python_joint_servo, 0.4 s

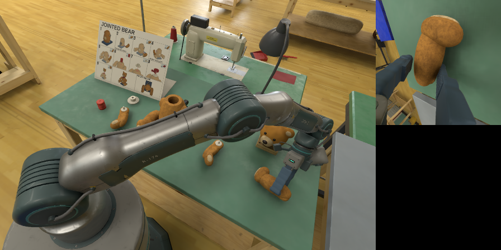R joints 61 67 53 -21 82 77, 267 -611 888, -48 13 -87, 64 -62 -45, 56. Torso joints 214. Base. Camera -94 -281 1551, 65 6 -75, 17 -98 6
arm.servo_j([1.066, 1.170, 0.932, -0.368, 1.429, 1.343])
arm.gripper.move(0.056)
torso.move(0.214)
base.move(0.000, 0.000, 0.000)

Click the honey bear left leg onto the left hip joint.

arm.servo_j([1.006, 1.187, 0.961, -0.548, 1.437, 1.393])
arm.gripper.move(0.016)
